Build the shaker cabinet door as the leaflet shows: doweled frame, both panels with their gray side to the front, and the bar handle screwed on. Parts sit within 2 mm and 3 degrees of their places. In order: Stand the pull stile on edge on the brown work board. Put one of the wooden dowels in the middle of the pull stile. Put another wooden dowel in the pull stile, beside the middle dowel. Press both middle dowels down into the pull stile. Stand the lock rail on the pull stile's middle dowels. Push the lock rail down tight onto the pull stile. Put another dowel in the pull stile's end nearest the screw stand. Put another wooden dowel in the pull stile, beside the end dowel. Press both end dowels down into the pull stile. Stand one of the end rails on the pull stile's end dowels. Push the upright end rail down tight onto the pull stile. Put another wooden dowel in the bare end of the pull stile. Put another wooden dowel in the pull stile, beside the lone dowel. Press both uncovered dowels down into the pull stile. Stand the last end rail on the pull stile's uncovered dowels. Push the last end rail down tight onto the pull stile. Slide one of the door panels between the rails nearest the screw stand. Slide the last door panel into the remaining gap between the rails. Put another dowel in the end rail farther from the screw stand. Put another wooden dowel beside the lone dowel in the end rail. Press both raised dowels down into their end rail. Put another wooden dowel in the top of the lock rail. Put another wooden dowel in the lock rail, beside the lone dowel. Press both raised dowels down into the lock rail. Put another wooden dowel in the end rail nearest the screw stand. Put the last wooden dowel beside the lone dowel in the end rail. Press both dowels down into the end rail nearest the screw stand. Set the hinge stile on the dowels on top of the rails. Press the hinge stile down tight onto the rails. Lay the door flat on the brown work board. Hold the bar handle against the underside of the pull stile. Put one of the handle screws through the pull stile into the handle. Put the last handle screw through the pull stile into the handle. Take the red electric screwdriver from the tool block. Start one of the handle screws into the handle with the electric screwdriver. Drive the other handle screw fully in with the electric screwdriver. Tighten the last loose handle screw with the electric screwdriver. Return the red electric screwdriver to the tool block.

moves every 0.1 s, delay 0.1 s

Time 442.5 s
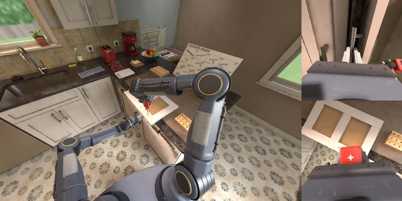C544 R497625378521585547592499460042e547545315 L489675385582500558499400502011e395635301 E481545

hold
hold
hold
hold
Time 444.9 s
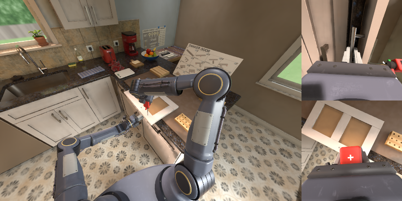C544 R496625378521585548592499461042e548545315 L489675384582500558499400502011e395635301 E481545

R501496499 L500496499501500498500
R501489499 L500496499502500499500
R498482502501501500500 L500498499
R494479506502500500500 L500500499502500500500
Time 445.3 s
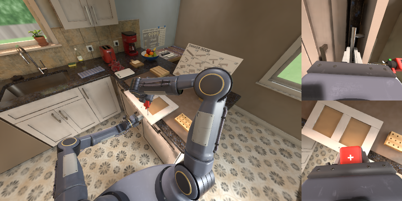C544 R497623379521585547592499460042e548545314 L489674384582499558499400500011e395635301 E481545

R486485517
R479493526e481515523
R475498532
R476499531
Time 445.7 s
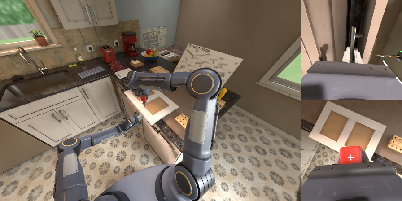C544 R490618387521585548592499460042e544547318 L489674384582498558499400499011e395636301 E481545

R481498524
R487498515
R493497507
hold
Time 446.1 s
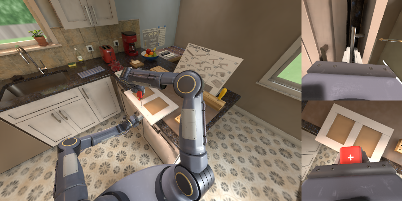C544 R483619397521585548592500460042e535553325 L489674384582499558499400499011e395636301 E481545

hold
hold
hold
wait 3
R500502498
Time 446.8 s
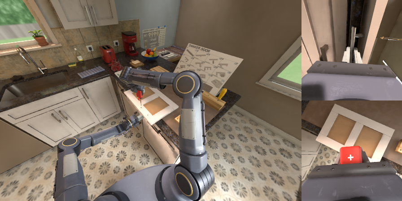C544 R483618397521585549592500460042e535554325 L489674384582499558499400499011e395636301 E481545

R500506498
R500509497
R499509497
R499507498
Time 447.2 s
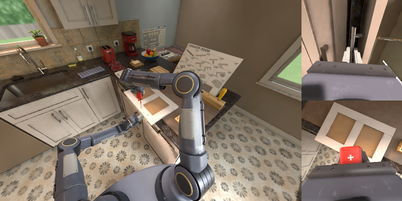C544 R483622397521585549592500460042e535554326 L489674384582499558499400499011e395636301 E481545

R500505499
R501503498
R501504498
R500504498
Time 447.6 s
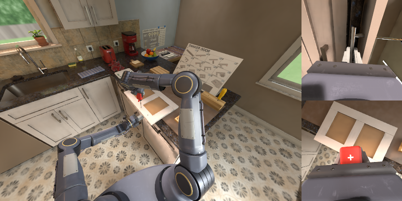C544 R483623397521584549592500460042e534555327 L489675385582499558499400499011e395636301 E481545

hold
hold
hold
hold
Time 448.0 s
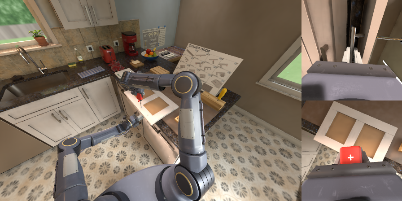C544 R482624397521584549592500460042e534555327 L489675385582499558499400499011e395636301 E481545

R500503498
hold
R500504498
hold
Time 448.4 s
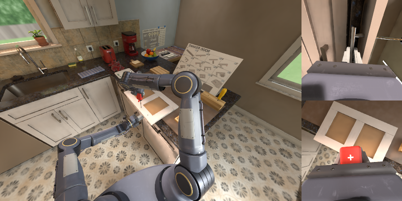C544 R482624397521584549592500460042e534555327 L489675385582499558499400499011e395636301 E481545

hold
hold
hold
R501504498
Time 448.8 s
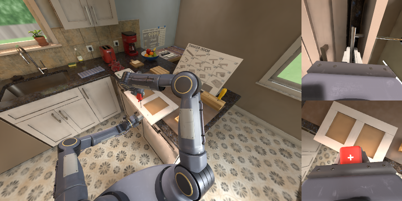C544 R482624397521584549592500460042e534555327 L489675385582499558499400499011e395636301 E481545

hold
hold
R500504498
hold
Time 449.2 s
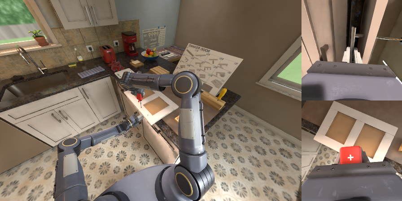C544 R482624397521584550592500460042e534555327 L489675385582499558499400499011e395636301 E481545

hold
hold
hold
hold
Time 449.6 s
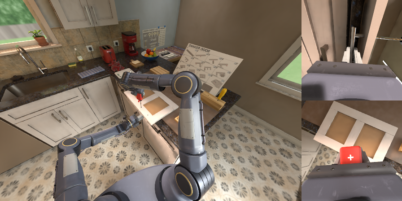C544 R482624397521584549592500460042e534555327 L489675385582499558499400499011e395636301 E481545

R500504498
hold
hold
hold
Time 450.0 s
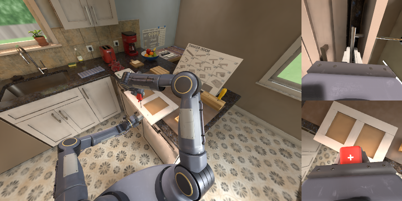C544 R482624397521584549592500460042e534555327 L489675385582499558499400499011e395636301 E481545

hold
R501504498
hold
hold
